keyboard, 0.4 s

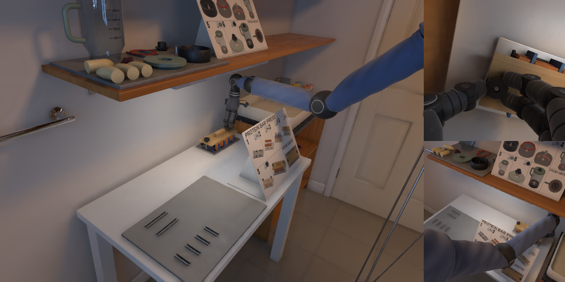R 152 653 1476, -2 100 -1, -40 -1 -92, 19, tips 0 -21 176, 15 21 177, -15 20 177. Base. Camera 732, 3 46 89, 100 -6 0

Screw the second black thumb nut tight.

> d2 s2 k1 e50 x15
